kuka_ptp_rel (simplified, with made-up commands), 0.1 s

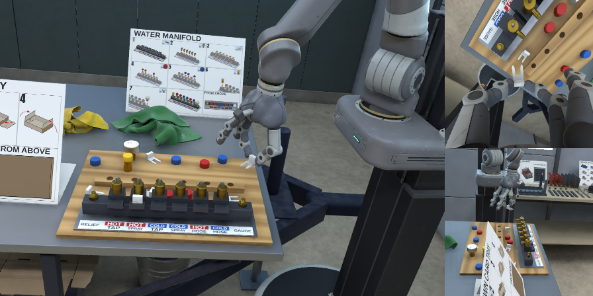R joints -34 11 -21 136 -10 38 62, 418 69 157, 4 -6 -100, 53 -85 7, 18, tips 0 -21 175, 30 98 175, 0 20 177, -30 96 176. Torso joints 837. Camera 699 988 707, -18 -85 -49, -98 15 10

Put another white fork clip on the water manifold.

PTP_REL {A1 1.69, A2 0.20, A3 2.27, A4 -0.53, A5 0.23, A6 -0.37, A7 -10.11}
GRIP(3.7)
SET_index({index_x 0.0, index_y -1.8, index_z 0.0})
